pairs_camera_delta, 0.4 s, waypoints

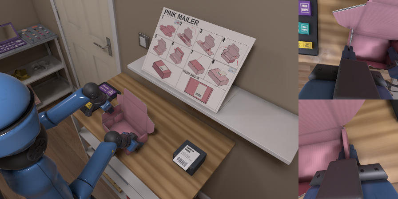R -51 231 1105, 49 26 83, 66 51 -55, 13. L -210 58 1143, 23 44 87, 66 59 -47, 3. Base. Camera 1808, 0 -72 -70

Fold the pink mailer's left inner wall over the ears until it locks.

R: position x=+4 y=+6 z=+6 rotation rx=+0.8 ry=+1.8 rz=-0.2 grip=-13 | L: position x=-16 y=-5 z=+21 rotation rx=-5.3 ry=-0.1 rz=-0.1 grip=+40 | base forward=+0 left=+0 turn_left=+0.0
